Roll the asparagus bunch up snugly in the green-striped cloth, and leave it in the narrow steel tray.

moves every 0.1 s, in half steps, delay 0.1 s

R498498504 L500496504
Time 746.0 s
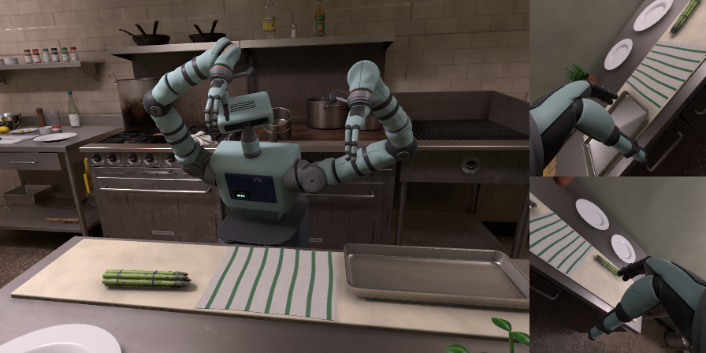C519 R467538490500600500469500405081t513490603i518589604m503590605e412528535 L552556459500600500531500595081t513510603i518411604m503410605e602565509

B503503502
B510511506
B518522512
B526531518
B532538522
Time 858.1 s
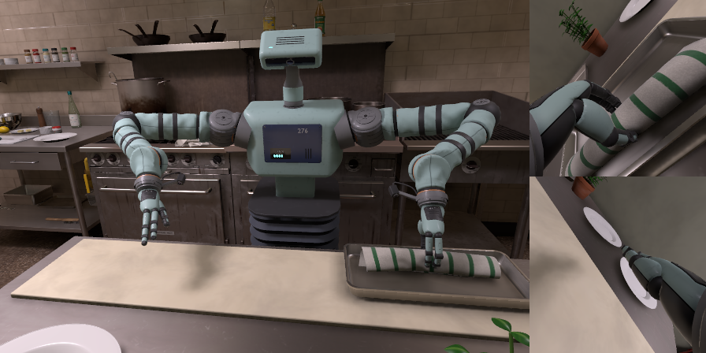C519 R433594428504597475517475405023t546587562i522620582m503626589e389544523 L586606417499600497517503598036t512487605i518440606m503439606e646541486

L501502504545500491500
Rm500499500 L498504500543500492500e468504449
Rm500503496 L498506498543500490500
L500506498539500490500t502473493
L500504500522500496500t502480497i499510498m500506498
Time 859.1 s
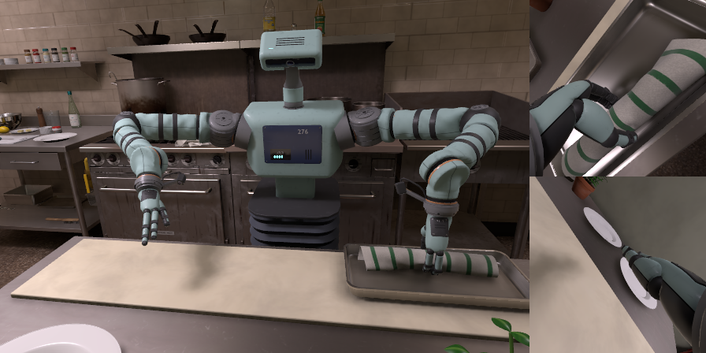C519 R433594428504597475517475405023t546587562i522620582m503625590e389545523 L586607418508587548515451586044t512488605i518433606m503432606e636542471

L497480494i500500499
L496470489
L497464484
L497462486t500499500
L498458492494500501500
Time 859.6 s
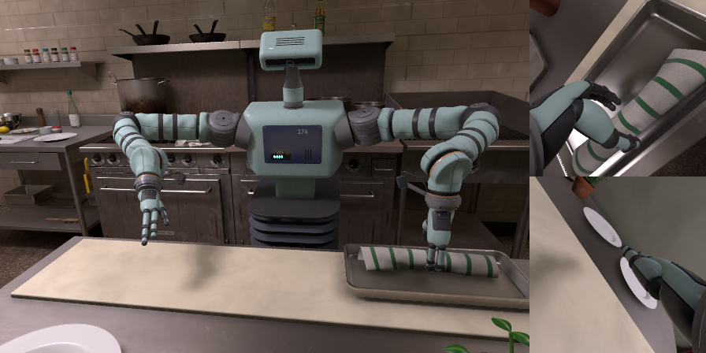C519 R433594428505597475517475405023t546587562i522620582m503626590e389545523 L586602416508587548515452586057t512496605i518427605m503426605e635541470

L500454500488500502500i500500501
L502446510480500504500
L504438520474500505500
L507436523471500506500
L507436523471500508500
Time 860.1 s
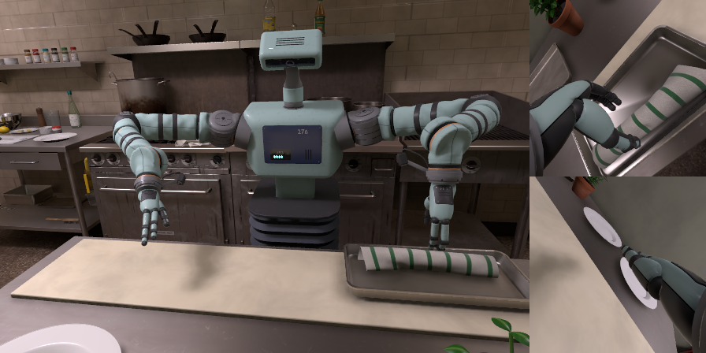C519 R433594428505597475517475405023t546587562i522620582m503626589e389545523 L585588416506594534516465592056t512495605i518426606m503426605e639535476

L504444522475500507500
L503458516480500504500
L502476510490500502500
hold
L500496502
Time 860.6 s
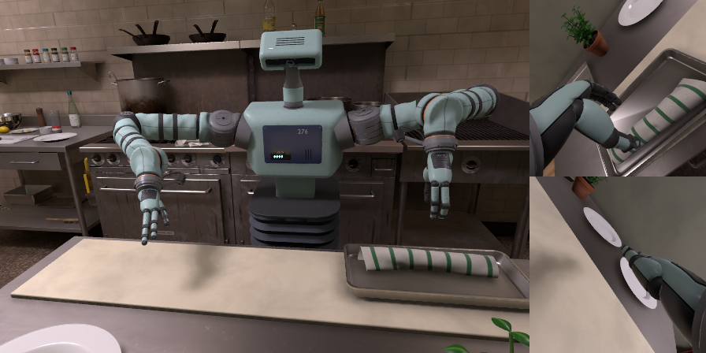C519 R433594428505597475517475405023t546587562i522620582m503626589e389545523 L586576420503599514517486598056t512495605i518427606m503426605e644530487

hold
hold
hold
L498498502
hold
Rm500499500
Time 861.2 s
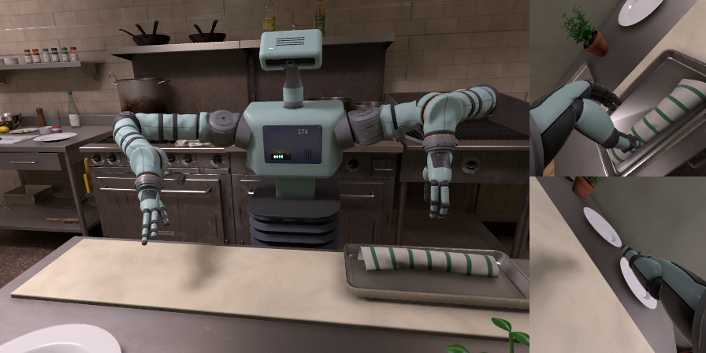C519 R433594428504597475517475405023t546587562i522620582m503626589e389545523 L586576420502599514517486597056t512495605i518427606m503426605e644530487

Rm500503496
Rm500503496
hold
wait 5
Rm500499500
Rm500503496
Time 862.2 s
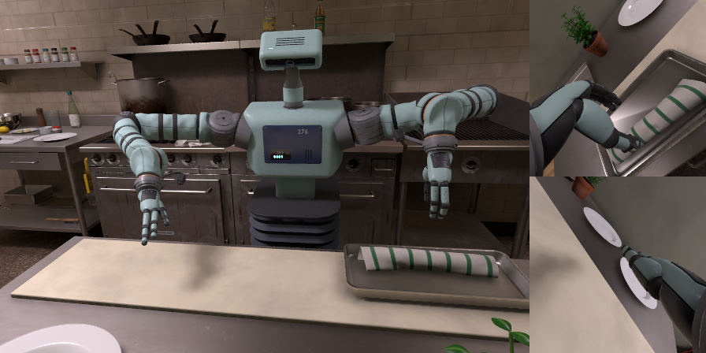C519 R433594428505597475517475405023t546587562i522620582m503626589e389545523 L586576420502599514517486597056t512495605i518427606m503426605e644530487

hold
hold
hold
Rm500499500
Rm500502497
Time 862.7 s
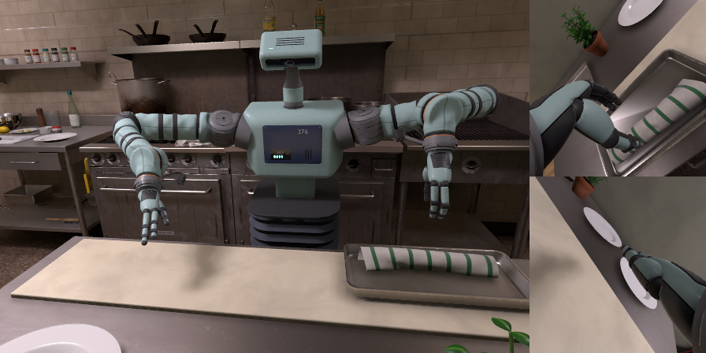C519 R433594428505597475517475405024t546587562i522620582m503626589e389545523 L586576420502599514517486597056t512495605i518427606m503426605e644530487

Rm500499500
Rm500504495
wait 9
Rm500503496
hold
hold
Rm500499500
Rm500503496
Rm500503496
done
